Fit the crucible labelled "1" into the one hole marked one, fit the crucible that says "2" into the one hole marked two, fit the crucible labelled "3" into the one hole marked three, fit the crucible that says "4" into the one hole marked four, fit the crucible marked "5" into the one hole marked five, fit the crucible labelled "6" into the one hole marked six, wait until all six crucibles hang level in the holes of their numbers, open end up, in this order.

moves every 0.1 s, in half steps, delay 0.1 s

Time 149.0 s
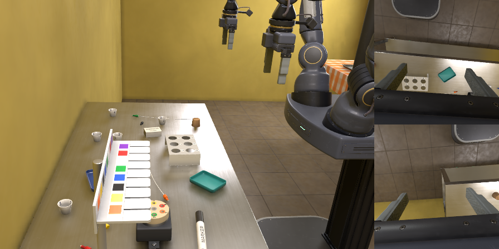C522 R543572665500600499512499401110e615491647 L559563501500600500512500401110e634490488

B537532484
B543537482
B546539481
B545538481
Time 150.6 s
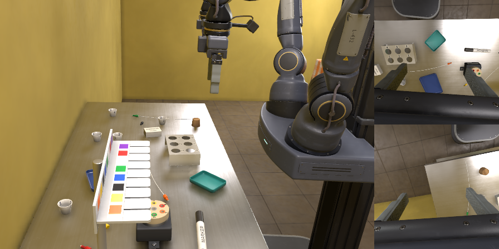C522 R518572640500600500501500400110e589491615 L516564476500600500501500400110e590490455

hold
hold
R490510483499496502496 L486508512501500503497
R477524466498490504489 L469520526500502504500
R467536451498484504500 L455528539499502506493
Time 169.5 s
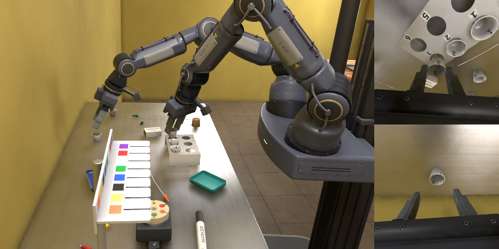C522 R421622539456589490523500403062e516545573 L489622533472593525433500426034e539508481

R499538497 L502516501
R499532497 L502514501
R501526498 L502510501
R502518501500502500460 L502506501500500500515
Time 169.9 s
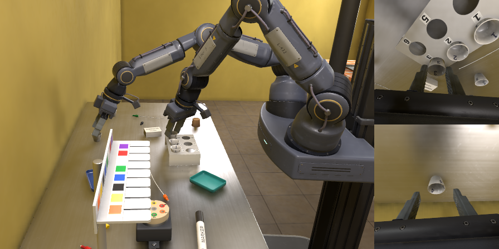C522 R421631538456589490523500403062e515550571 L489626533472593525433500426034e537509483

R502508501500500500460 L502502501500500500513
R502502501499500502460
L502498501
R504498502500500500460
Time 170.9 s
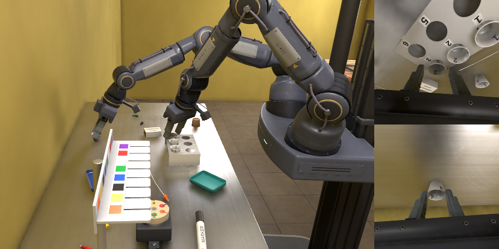C522 R421633538456589490522500402034e514551571 L489626533473593525433500426047e537510483

hold
hold
R504496500
hold
R503498499
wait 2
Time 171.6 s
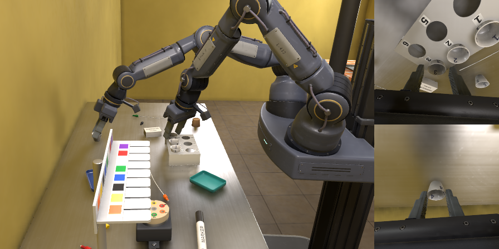C522 R421633538456589490522500402034e515551571 L489626533473593525433500426047e537510483

L502476501e505496483
R502494501 L502454496498496499500e515486470
R503474499 L499446482499490497500e522482464
R505450498 L494452465500486496504e524482465
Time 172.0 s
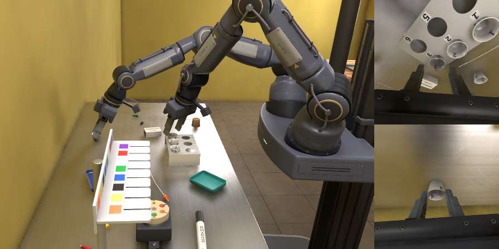C522 R421632538456589490522500402034e515550572 L489620532472593524435500424047e540507478

R518432495 L490464443499478493500e521486466
R535428489 L485476428497470492507e516490468
R563442479500498500500 L483482419495468491500
R584466471501496498500e537420505 L485484418495468491500
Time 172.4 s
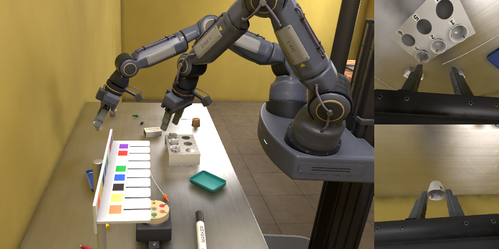C522 R428617535455589489523500403034e520534573 L485613517474595516452502412054e545504470

R596484469501496498500 L484484415497466492500
R599494468500496500500 L484484417497468492505
R599498467 L484486417497468492500
R599498468501498498500 L484486417497468492500
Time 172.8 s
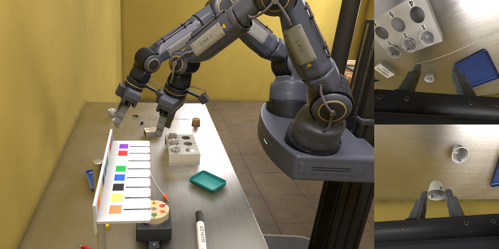C522 R446615529455589488525500403034e530519570 L482610501477597509472502404059e548503465

R601500467501496498500 L485486419495468491500
R599500468 L487486429496472494503
R599500468500496500500 L489488441496476494500
R599498467 L493490451498482495500
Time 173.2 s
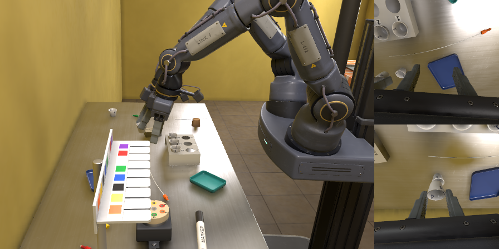C522 R468615522456589488527500404034e541508562 L478607484481598502495501400062e549503462

R599498468501498498500 L498494475499490497500
R600498469501496498500 L499496491
R598500470
R591504472500498500500
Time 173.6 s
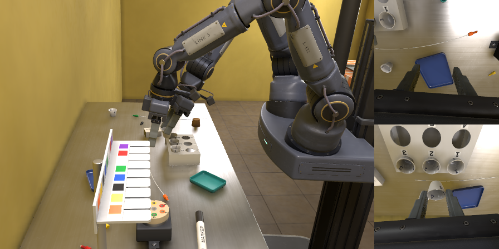C522 R489615515457589487529500404034e556502552 L477607479483598500501500400062e549503461

R576512476500498500500
R558520481
R534526491
R514528497
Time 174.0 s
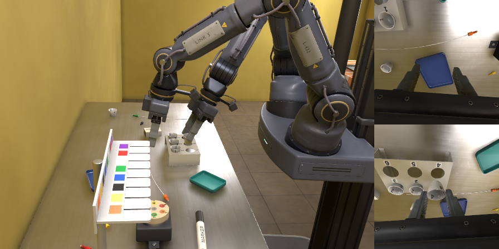C522 R503618509457589486530500405034e565502543 L477607479483598500501500400062e549503461

R504518502
R501506503500498500500
hold
hold
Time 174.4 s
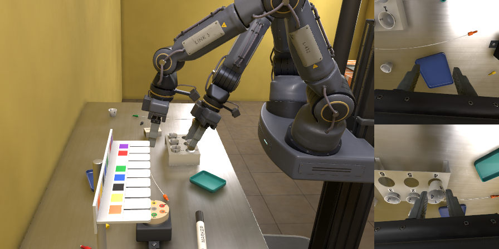C522 R504622509457589486531500405034e564503541 L477607479483598500501500400062e549503461

hold
hold
L501498503
hold
hold
L503498503
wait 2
R501506503
R499512502
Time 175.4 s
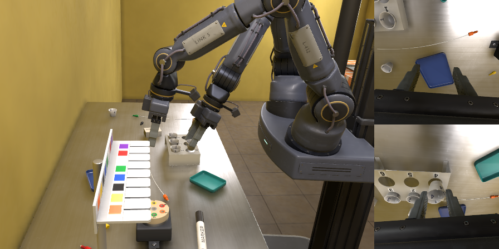C522 R504622509457589486531500405034e564504540 L477607479483598500501500400062e549503461

R499516502
R502514501
R502510501
R504506502500500500515
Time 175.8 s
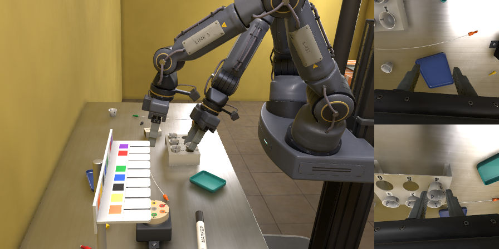C522 R504625509457589486531500405034e564506538 L477607479483598500501500400062e549503461

R503504503500500500513
hold
R502498501
hold
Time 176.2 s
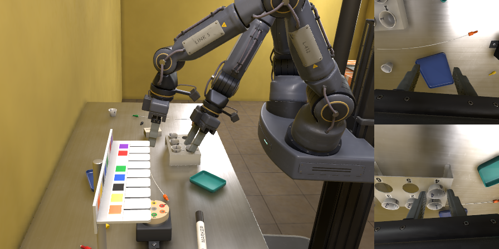C522 R504626509457589486531500405047e564506537 L477607479483598500501500400062e549503461

hold
R501498503
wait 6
R501500503
hold
hold
hold
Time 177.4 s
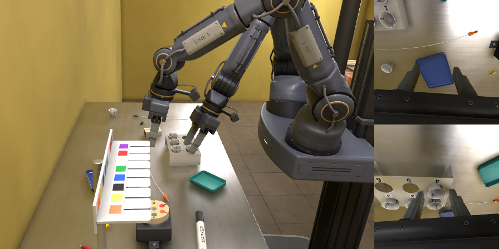C522 R504626510457589486531500405047e564506537 L477607479483598500501500400062e549503461

R501474503
R498452506500502500500
R483448523501506498500
R464456543501508498503 L500498504
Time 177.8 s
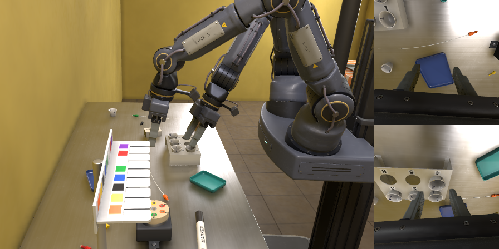C522 R502619511457589487529500404047e563502545 L477606479483598500501500400062e549503461

R447472562499512497500e457488569 L489502521500504500500
R438490573499514497504e450500561 L478508541500508500500
R432498577498514499500e450508555 L468512558500512500500
R434498576500514500506e454510552 L464514569500514500500
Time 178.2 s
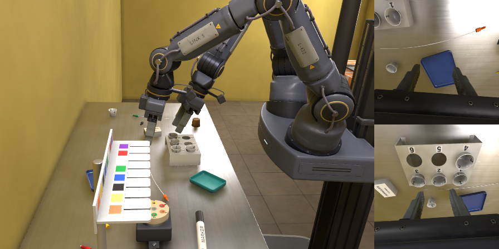C522 R489615526458590491520499402051e554501558 L473608486483599501496500400062e544506464

R434498578501516498500e456512553 L459516580499516502500
R434498578501516498500e458516552 L455518585499516502500
R434500576501514498500 L455524585500518500500
R434498576500514500503 L455528583500518500500
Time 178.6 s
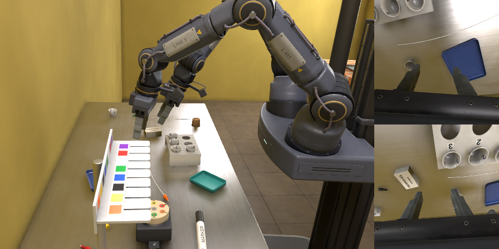C522 R474615543458591496509500400053e545504570 L463613504483599503483500401062e534514474

R434498578500514500500 L459534574500516500500
R434498578501516498500 L465536566499514502500
R434498576499516497500 L472532549501512503500
R435498574499514497503 L480526537502510501500
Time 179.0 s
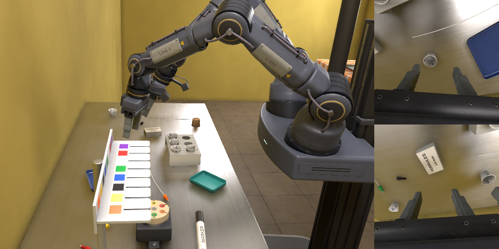C522 R459615560460591500497499400056e537509581 L455621519484599504473500404062e525525483

R435498574500514500500 L492514518
R434498576500514500500 L499504506
R434498576501514498500
R434500576501514498503
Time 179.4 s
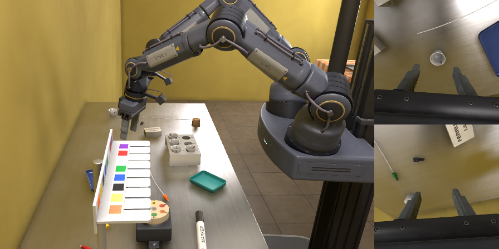C522 R445615577461592505487499401059e530517589 L453623521484599505471500404062e524527485

R436506573500516500500
R438510573500516500500
R442516569501514498500
R451522559500512500500
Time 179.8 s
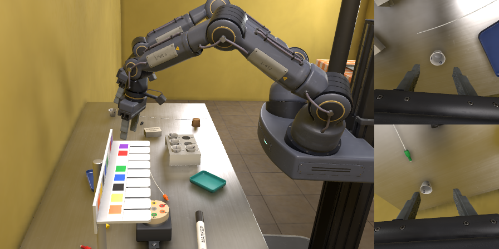C522 R431618593464593509476500403062e523529594 L453623521484599505471500404062e524527484

R461524546500510500500
R472520536502508501500
R486510518
hold
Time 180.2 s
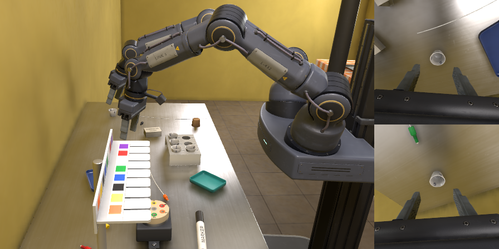C522 R424622601464593511470500404062e518539596 L453623521484599505471500404062e524527484

R503498499
R503498499500500500500
R503498499
hold
hold
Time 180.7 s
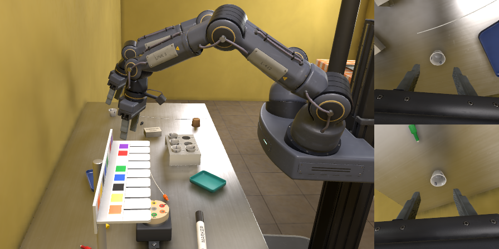C522 R424622601464593511470500404062e518539596 L453623521484599505471500404062e524527484

R502496496
L502498496
hold
hold
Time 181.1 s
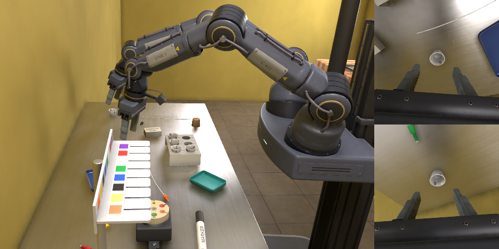C522 R424622600464593511470500404062e518539596 L453623521484599505471500404062e524527484

hold
L504516500
L504532500
L503538499
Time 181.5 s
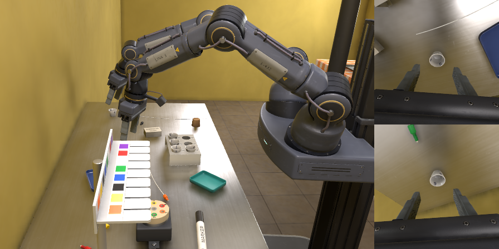C522 R424622600464593511470500404062e518539596 L454626521484599505471500404062e523529485

L503534499
L503528499
L501516498499500502460
L501508498499500502460
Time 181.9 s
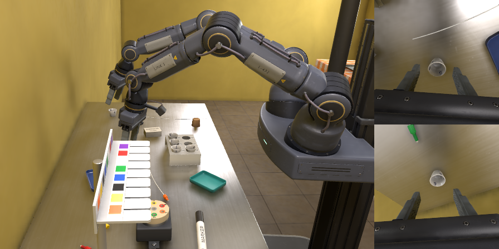C522 R424622600464593511470500404062e518539596 L454632521483598505471500404062e521532485

L502504501500500500460
R503498499 L502500501500500500460
L503498499500500500460
hold
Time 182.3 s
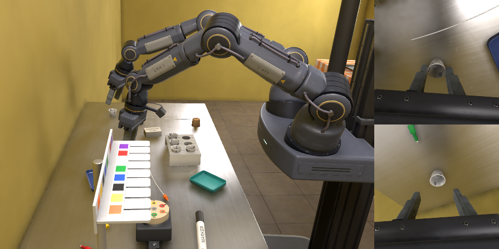C522 R424622600464593511470500404062e518539596 L454633521483599505471500404034e521532486

hold
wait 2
L503476499
L504454500
L514436502500502500500
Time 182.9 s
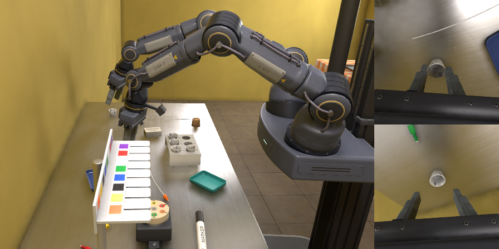C522 R424622600464593511470500404062e518539596 L454627521483598505470500404034e523529485

L530432500500504500500
L556442500500510500500
L580462502500518500500e539446471
L592478503500520500500
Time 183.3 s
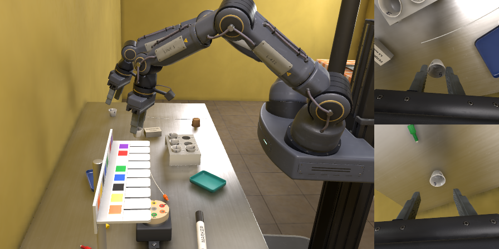C522 R424622600464593511470500404062e518539596 L465617521483598506463499407034e531517481

L597492503501518498500
L601500504501518498500
L599500503500518500500
R503498499 L597500503500516500500
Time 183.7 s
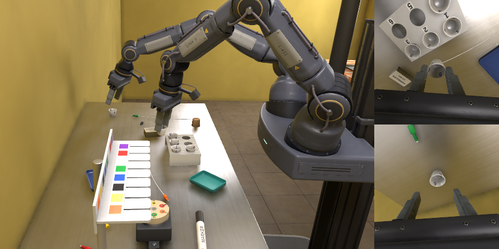C522 R424622600464593511470500404062e518539596 L489616522484598509449500414034e540507477

L588502503501516498500
L571512502499512497500
L554522501498508499500
L530528500500504500500
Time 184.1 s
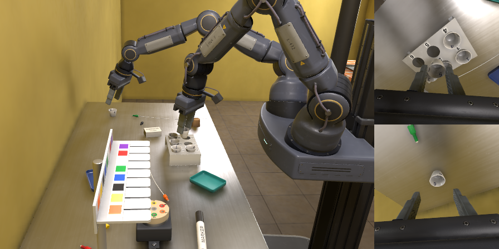C522 R424622600464593511470500404062e518539596 L502619522485598509443499418034e545503477

L511526500
L503516499
hold
hold
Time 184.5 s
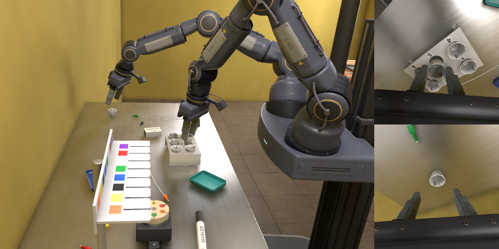C522 R424622600464593511470500404062e518539596 L503622522486598510443500418034e544504479

R501514498 L504506502
R499532497 L504514500
R497540497 L504516500
R497532497 L503514499
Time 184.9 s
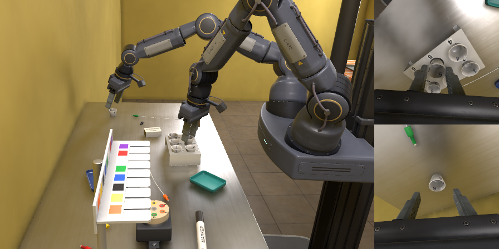C522 R423628600464593511470500404062e517543595 L503625522486598510443500418034e543505480

R501526498 L503510499
R503518499500500500460 L503506499500500500515
R503508499500500500460 L503502499500500500513
R501502498499500502460
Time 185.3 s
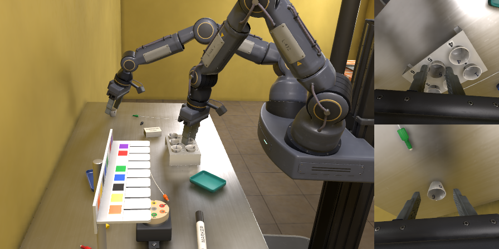C522 R423633599465593511470500404062e516546595 L503627522486598510443500418034e542505481

hold
R502498501500500500460
R502498501500500500460
R503498499500500500490
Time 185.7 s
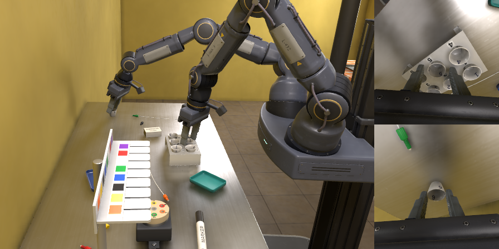C522 R423633600464593511470500404034e516546595 L503627522486598510443500418047e542505481

R503498499500500500490
R503498499500500500490
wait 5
R503474499 L502476501
R505448498 L500454496500498500503
R516428487500502500500 L493444482500490500500
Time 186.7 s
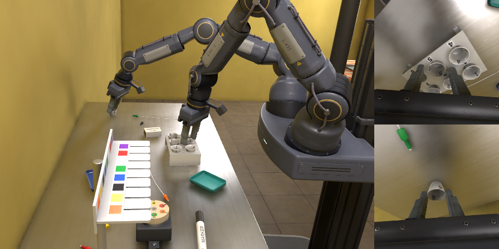C522 R423629600464593511470500405034e517543595 L503623522486598510443500418047e544503478

R531428474 L481448463500484500505
R551444457500506500500 L468460443500476500500
R571466441500510500500 L456474425500470500503
R580484435501510498500 L453480417500466500500
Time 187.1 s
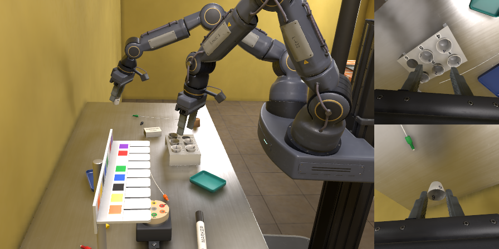C522 R433616591464593512466499406034e524526590 L496613510484599507458500409055e549501471

R580494435501510498500 L452482418500466500503
R580498435500510500500 L451482418500466500500
R583498433500508500500e536456457 L451480416499468502500
R583498433501508498500 L457482423499470502500
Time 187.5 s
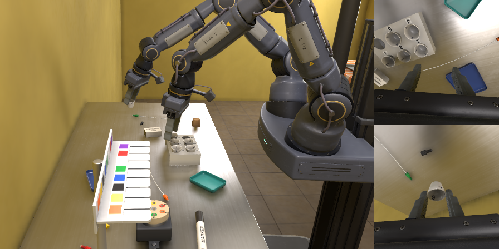C522 R451615576465593515459499409034e533514580 L485609492483599503482500402058e550501465

R583498433501510498500 L461484433500472500504
R580498435500510500500 L469488445500478500500
R580500435500508500500 L477490457499484502500
R585500434501508498500 L488492477499490502500
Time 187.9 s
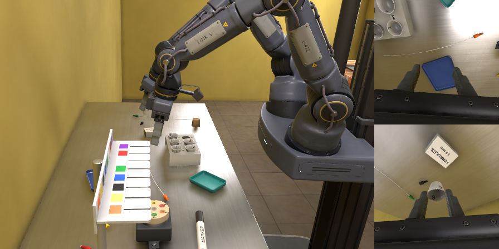C522 R466615563466593517454500411034e542506568 L478607481483599501498500400062e549503462

R582498435501510498500 L496496494
R583498433500510500500
R580500436500508500500
R580500436500508500500
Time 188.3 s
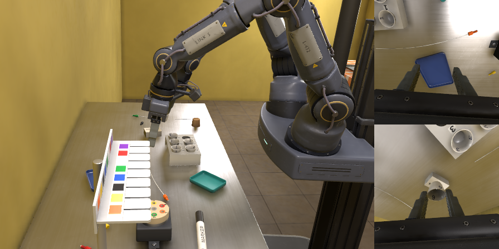C522 R486615547468593520447500415034e553502556 L477606479482598500501500400062e549503462

R576502439500508500500
R565510450501508498500
R551520463499506497500
R528528480
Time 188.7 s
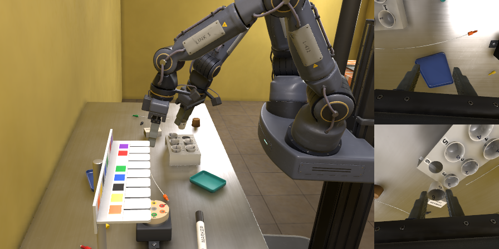C522 R499617536469593522443500418034e561502546 L477606479482598500501500400062e549503462

R512530492
R503518499
hold
hold
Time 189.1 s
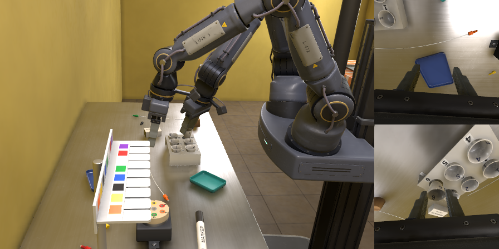C522 R501622534470593522442500418034e560504543 L477607479482598500501500400062e549503462

hold
hold
R500498504 L503498503
L502498505
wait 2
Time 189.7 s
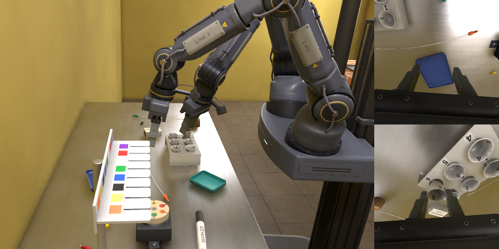C522 R501622534470593521443500418034e560504543 L477606479482598500501500400062e549503462

hold
R501508503
R501514503
R502516501
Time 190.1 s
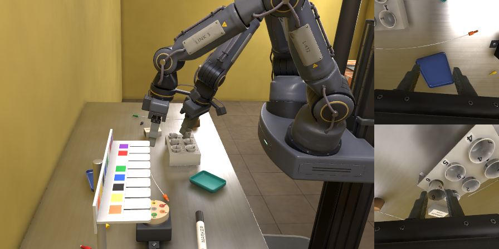C522 R501624534470593521442500418034e559505542 L477606479482598500501500400062e549503462

R502514501
R502510501
R502506501498500499514
R504504502498500499513
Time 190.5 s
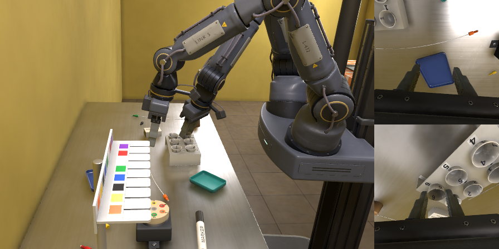C522 R501626534470593521442500418034e558507541 L477606479482598500501500400062e549503462

R502500501500500500500
hold
hold
hold
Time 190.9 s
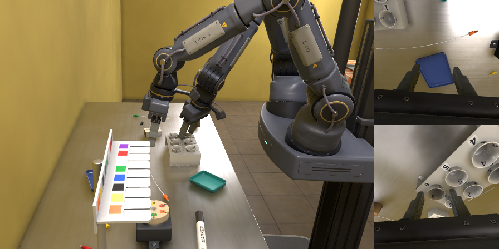C522 R501626534470593521442500418047e558507541 L477606479482598500501500400062e549503462

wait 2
R503478503
R502456501500500500507
R507440490
R511434474500500500520e521470531
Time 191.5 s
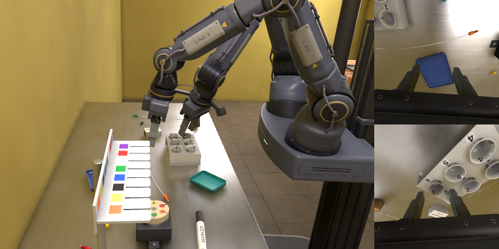C522 R501620534470593521442500418047e561503545 L477606479482598500501500400062e549503462

R518434458e524476521
R522438444500500500529e528484506
R523446442
R520452448500500500511
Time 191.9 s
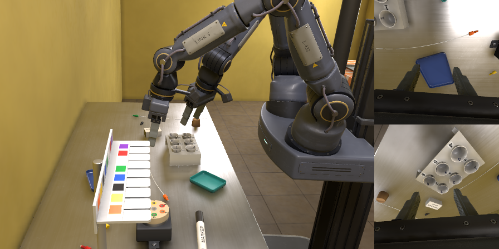C522 R505606524470593521443500418076e567498548 L477607479482598500501500400062e549503462

R518462458
R514470467
R508482482
hold
